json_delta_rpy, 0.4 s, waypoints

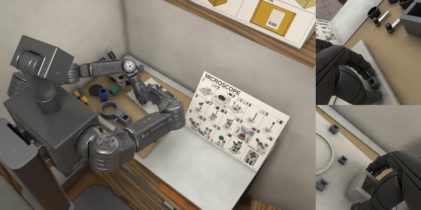R 596 -26 46, 0 0 -100, 99 -14 0, 53, tips 13 6 105, 20 72 106, 5 72 105, -8 34 56, -18 33 50. L 539 92 36, 0 0 -100, 14 99 0, 27, tips 13 -20 105, 20 -59 106, 5 -59 105, -8 -34 56, -18 -33 50. Base. Camera -182 -638 1278, 48 40 -78, 64 -77 0

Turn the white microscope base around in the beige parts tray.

{"right": {"position": {"x": 0.0, "y": 0.1, "z": -1.3}, "rotation": {"roll": 0.0, "pitch": -0.1, "yaw": 0.0}, "grip": 0.50, "thumb": {"thumb_x": 0.1, "thumb_y": 6.7, "thumb_z": 0.0}, "index": {"index_x": 0.0, "index_y": -6.9, "index_z": 0.0}, "middle": {"middle_x": 0.0, "middle_y": -8.7, "middle_z": 0.0}, "ring": {"ring_x": -0.2, "ring_y": 0.1, "ring_z": -0.4}, "little": {"little_x": 0.0, "little_y": 0.0, "little_z": -0.5}}, "left": {"position": {"x": 0.2, "y": -0.4, "z": -2.0}, "grip": 0.13, "thumb": {"thumb_x": 0.1, "thumb_y": -8.2, "thumb_z": 0.0}, "index": {"index_x": 0.0, "index_y": 9.9, "index_z": 0.0}, "middle": {"middle_x": 0.0, "middle_y": 8.7, "middle_z": 0.0}, "ring": {"ring_x": -0.4, "ring_y": -0.1, "ring_z": 0.2}, "little": {"little_x": 0.3, "little_y": -0.1, "little_z": -0.3}}, "base": {"forward": -0.1, "left": -0.3, "turn_left": 0.0}}
